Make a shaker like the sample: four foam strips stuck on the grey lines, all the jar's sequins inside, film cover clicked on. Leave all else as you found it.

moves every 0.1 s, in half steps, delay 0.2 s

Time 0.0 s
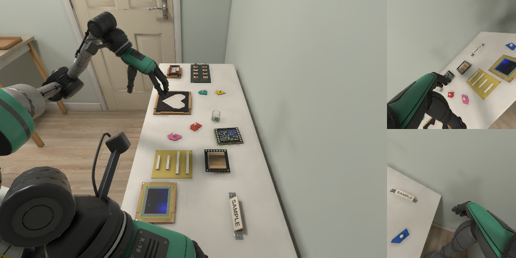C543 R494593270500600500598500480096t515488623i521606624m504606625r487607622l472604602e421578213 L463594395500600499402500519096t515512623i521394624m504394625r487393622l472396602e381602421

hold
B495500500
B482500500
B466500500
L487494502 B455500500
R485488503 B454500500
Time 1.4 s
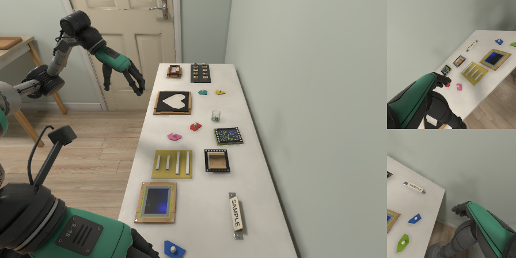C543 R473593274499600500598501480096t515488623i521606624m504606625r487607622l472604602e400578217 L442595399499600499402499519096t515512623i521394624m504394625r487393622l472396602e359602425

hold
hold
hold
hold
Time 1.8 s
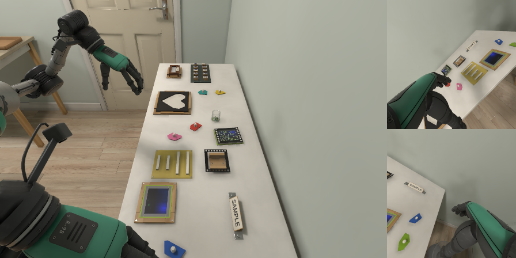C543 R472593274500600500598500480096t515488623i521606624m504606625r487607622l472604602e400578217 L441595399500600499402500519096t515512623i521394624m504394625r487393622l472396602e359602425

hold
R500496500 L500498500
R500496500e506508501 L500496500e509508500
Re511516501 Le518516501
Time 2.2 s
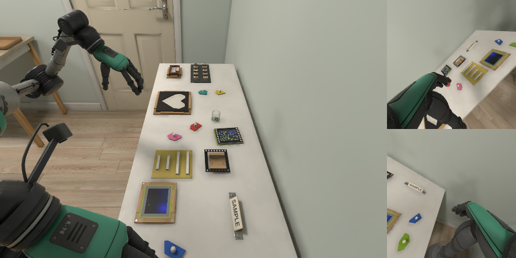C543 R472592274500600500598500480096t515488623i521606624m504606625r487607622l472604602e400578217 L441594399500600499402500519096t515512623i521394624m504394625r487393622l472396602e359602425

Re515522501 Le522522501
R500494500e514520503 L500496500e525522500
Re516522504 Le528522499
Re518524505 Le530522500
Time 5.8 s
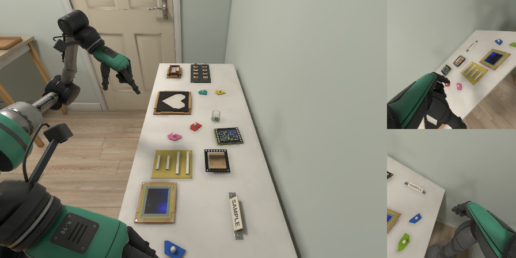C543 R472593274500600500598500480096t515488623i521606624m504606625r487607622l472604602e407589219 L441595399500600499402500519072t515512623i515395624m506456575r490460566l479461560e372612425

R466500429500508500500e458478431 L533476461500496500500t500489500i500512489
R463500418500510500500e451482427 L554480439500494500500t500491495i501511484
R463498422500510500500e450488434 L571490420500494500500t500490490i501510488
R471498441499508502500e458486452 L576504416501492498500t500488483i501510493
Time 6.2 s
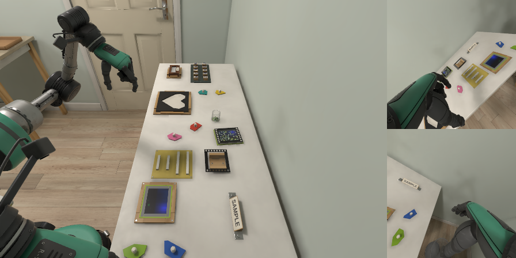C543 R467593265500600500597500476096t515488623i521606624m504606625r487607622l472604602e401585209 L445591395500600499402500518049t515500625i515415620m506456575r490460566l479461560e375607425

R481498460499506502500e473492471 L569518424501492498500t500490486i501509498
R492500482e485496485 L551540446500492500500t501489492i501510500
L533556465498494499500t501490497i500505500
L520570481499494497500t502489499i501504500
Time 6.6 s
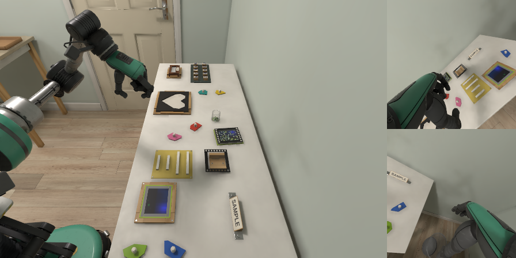C543 R461593252500600500595500470096t515488623i521606624m504606625r487607622l472604602e393583198 L460591379499600500401499513027t516485609i517429607m506456575r490460566l479461560e384595422

L513572489499492497500t501494500i500501500
L508578490500492500500t500500499i501506498m500500499r500500499l500499499
L508576490500492500500t499503500i500501500m500501500r500500499
L508576490500494500500t500498500m500500501r500500501
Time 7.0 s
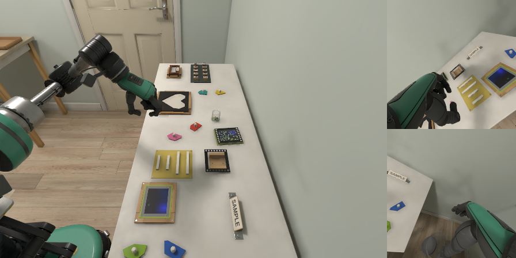C543 R461593251500600499595500469096t515488623i521606624m504606625r487607622l472604602e392582197 L465605374500600500400500508012t517473607i518435608m506456574r490460566l479461560e384598422

L508576490499494497500m500500501r500500501
L508578490499492497500i500501500
L510576490500492500500t501493497i501508497m500500498r500500498l500500499
L510576490500494500500t500499500i499500500m500500499r500500499l500500501
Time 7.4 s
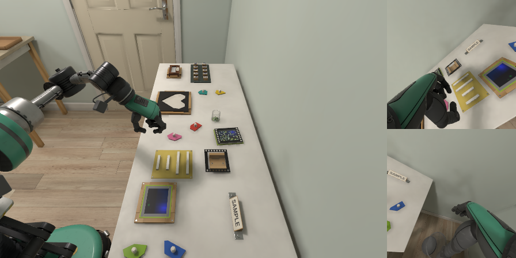C543 R461593251500600499595500469096t515488623i521606624m504606625r487607622l472604602e392582197 L467619372499600500400499503012t517473607i518436608m506457575r490460566l479461559e381603423

L509576489500494500500i500498501
L508574490500492500500m500500501r500500501
L507568492500494500500
L506552494500496500500
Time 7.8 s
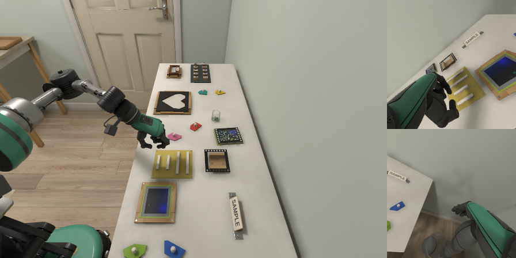C543 R461593251500600499595500469096t515488623i521606624m504606625r487607622l472604602e392582197 L469637369500600500400500497007t517469606i518438607m506457574r490460565l479461560e381605424

L503534495500496500500
L501516498
hold
hold
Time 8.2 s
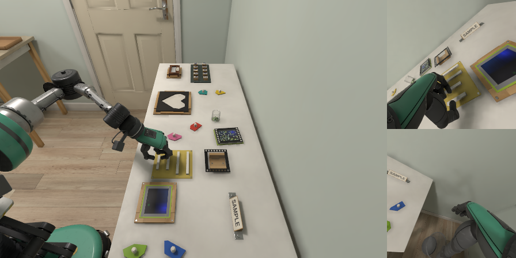C543 R461593251500600499595500470096t515488623i521606624m504606625r487607622l472604602e392582197 L470649368499600500400499493009t517470606i518436608m506457574r490460566l479461560e382605423

hold
hold
hold
L500496500
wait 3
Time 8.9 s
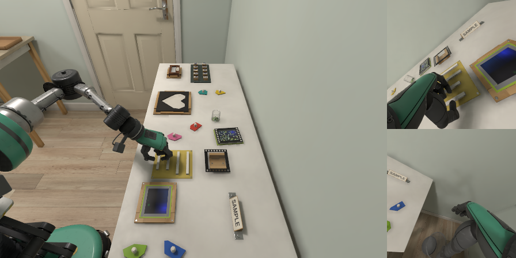C543 R461593251500600499595500469096t515488623i521606624m504606625r487607622l472604602e392582197 L470649368499600500400499493009t517470606i518436608m506457574r490460566l479461560e382605423

L500502500
L500506500
L500510500
L500512500
L499512502501502498500
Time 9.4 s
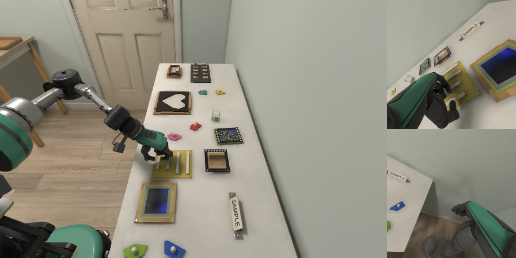C543 R461593251500600499595500469096t515488623i521606624m504606625r487607622l472604602e392582197 L470650368499600500400500493009t517470606i518436608m506457574r490460566l479461560e382605423

L499510502
L500508500
L500506500
L500506500
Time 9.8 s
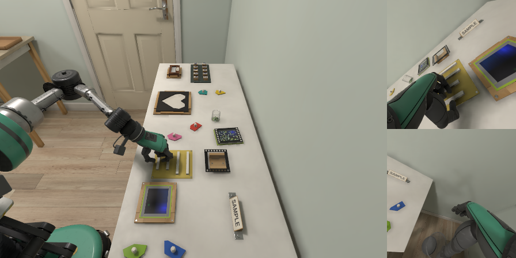C543 R461593251500600499595500469096t515488623i521606624m504606625r487607622l472604602e392582197 L470652368500600501400500494009t517470606i518436608m506457574r490460566l479461560e382605423

L500506500
L500498500
Li499499500
hold
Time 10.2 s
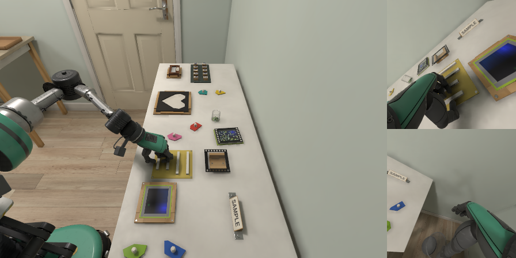C543 R461592251500600499595500470096t515488623i521606624m504606625r487607622l472604602e392582197 L470653368501600501400501494009t517470606i518437608m506457574r490460566l479461560e382605423

hold
hold
hold
L499500502t500497500i500503500
Lt500495500i500505500
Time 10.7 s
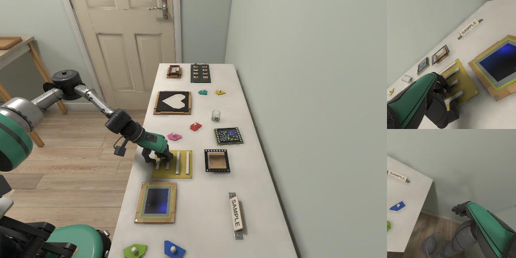C543 R461593251500600499595500469096t515488623i521606624m504606625r487607622l472604602e392582197 L470653368500600501400500494009t517470606i518436608m506457574r490460566l479461560e382605423

hold
L498500499i500505500
Li500505500
Lt500499500i500505500
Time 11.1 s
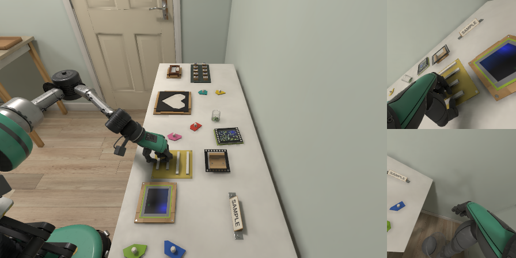C543 R461593251500600499595500469096t515488623i521606624m504606625r487607622l472604602e392582197 L470653368500600501400500494003t517466607i518440608m506457574r490460566l479461560e382605423

Lt500498500i500505500
Lt501497500i501505500
Lt500501499i500501499l500500499
Lt501499498i501503497m500500497r500500498l500500498
Lr500500497l501500497
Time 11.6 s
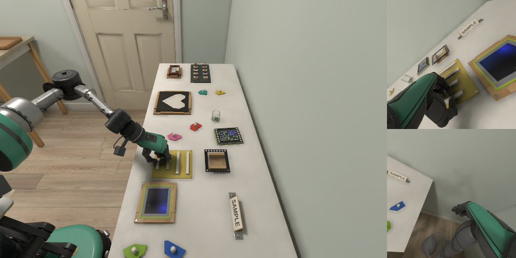C543 R461593251500600499595500469096t515488623i521606624m504606625r487607622l472604602e392582197 L470653368500600501400500494000t517464607i519445609m506457574r490460566l479461560e382605423

Lt500497499i500503499m500500497r500500497
L500498500i500503499m500500497r500500497l501500498
L500494500m500500497r500500497l500500498
L500488496500504500500m500500497l500500498
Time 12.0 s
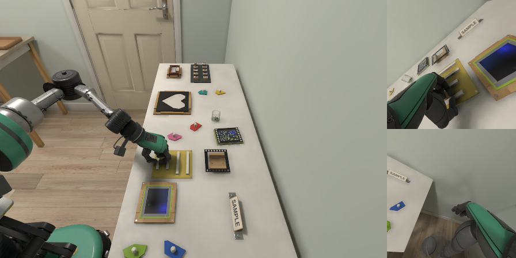C543 R461593251500600499595500469096t515488623i521606624m504606625r487607622l472604602e392582197 L470653368500600501400500494000t518465606i519445608m506457571r490460563l479460557e382605423

L501476487498514499500m500500497r500499498l500499498
L502468476498526499500
L502470460500540500500
L504476443500550500500m500499499r500499499l500500499
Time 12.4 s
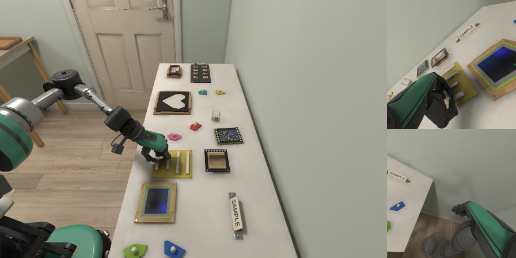C543 R461593251500600499595500469096t515488623i521606624m504606625r487607622l472604602e392582197 L471650366501600500400501501000t517465606i519446608m507457567r490460560l479460555e382605423

L506486428500554500500
L506494419500554500500
L505500416499554502500
L506500414499554502500
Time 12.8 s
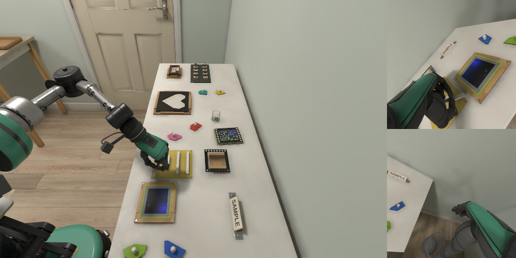C543 R461593251500600499595500469096t515488623i521606624m504606625r487607622l472604602e392582197 L472646354501600500407500536000t517465606i519446608m507456566r490459559l478460554e386601422

L506500414498556499500
L506500414498556499500e559472459
L505500416498554499500e558480457
L506504423499554502500
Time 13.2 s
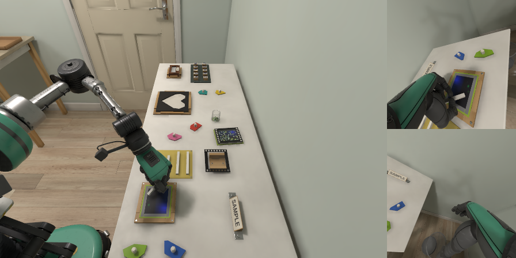C543 R461593251500600499595500469096t515488623i521606624m504606625r487607622l472604602e392582197 L473646336500600500428500569000t517465606i519446608m507456566r490459559l478460553e398592415

L504506438499554502500
L502510455498554499500
L501514473498554499500
L501514482500548500500
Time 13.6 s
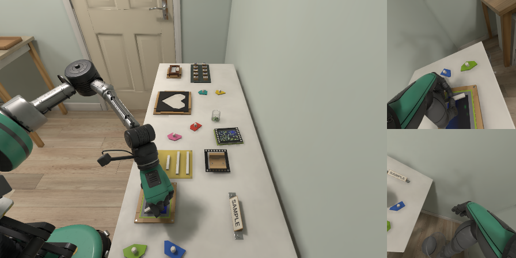C543 R461593251500600499595500469096t515488623i521606624m504606625r487607622l472604602e392582197 L474646321500600500460500592000t517465606i519446608m507456566r490459559l478460553e410588406

L501510489500536500500t501496498
L499506493498524499500
L499504497
L500502500500504500500
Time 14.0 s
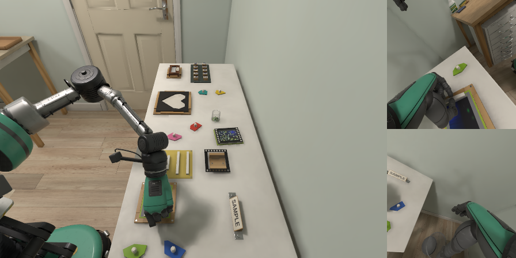C543 R461593251500600499595500469096t515488623i521606624m504606625r487607622l472604602e392582197 L475649317500600500490500599000t517465606i519446608m507456566r490459559l478460553e416590400

hold
hold
L499500502500498500500
L501502503500496500500
